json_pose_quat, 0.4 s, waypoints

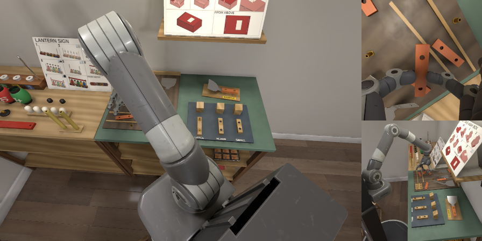R 641 -57 71, 0 9 -100, -5 99 9, 16, tips 0 -22 158, 30 110 168, 0 17 160, -30 111 168. Base. Head -40 56. Camera -5 111 771, 43 -36 -83, -64 -77 0
{"arm": {"position": [0.641, -0.057, 0.071], "rotation": [0.000, 0.027, -0.999, -0.045], "gripper": 0.016, "thumb": [0.000, -0.022, 0.158], "index": [0.030, 0.110, 0.168], "middle": [0.000, 0.017, 0.160], "ring": [-0.030, 0.111, 0.168]}, "base": [0.000, 0.000, 0.000], "head": [-0.690, 0.974]}

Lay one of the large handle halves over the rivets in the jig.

{"arm": {"position": [0.611, -0.077, 0.084], "rotation": [-0.009, -0.193, -0.980, -0.042], "gripper": 0.001, "thumb": [0.000, -0.021, 0.157], "middle": [0.000, 0.016, 0.159]}}
